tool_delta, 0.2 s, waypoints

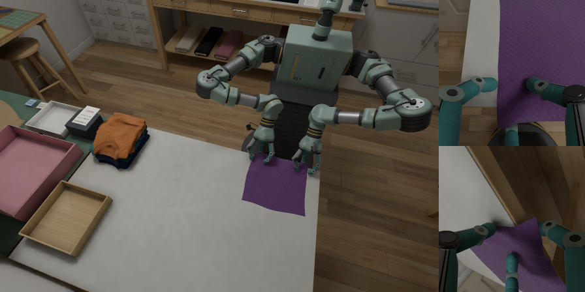R 175 856 557, -17 82 -55, 95 29 13, 53, tips 0 -33 146, 31 18 147, -29 17 146. L 363 856 499, -17 82 -55, -95 -28 -14, 46, tips 0 31 146, 26 -15 146, -27 -16 146. Base. Camera 863, 0 81 59, 100 0 0

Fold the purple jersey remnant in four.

R503502496500500500485t500506499i491494498m508496499 L498499496500500500485t500495499i493504499m509505498 B500500500
